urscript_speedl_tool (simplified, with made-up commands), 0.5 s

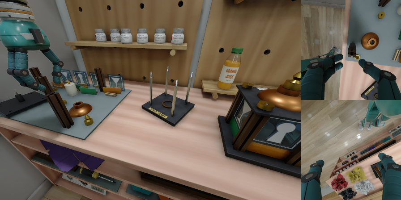R 345 -70 -206, 0 100 0, -71 0 71, 126, tips 0 -75 146, 12 74 147, -12 74 147. L -303 127 304, -1 100 -5, 22 5 98, 37, tips 0 27 145, 12 -27 147, -12 -27 147. Base. Head 45 32. Camera 317, 0 53 85, 100 0 0

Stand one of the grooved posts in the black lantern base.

right: speedl(in_tool([0.001, 0.000, 0.000, 0.00, 0.00, 0.00]), a=5)
right: rq_move(0)
right: set_thumb([0.000, 0.000, 0.000])
right: set_index([0.000, 0.000, 0.000])
right: set_middle([0.000, 0.000, 0.000])
left: speedl(in_tool([0.013, -0.002, 0.018, 0.00, -0.01, -0.05]), a=5)
left: rq_move(178)
left: set_thumb([0.000, 0.000, 0.000])
left: set_index([0.000, 0.000, 0.000])
left: set_middle([0.000, 0.000, 0.000])
set_base([0.000, 0.000, 0.000])
set_head([0.00, 0.00])
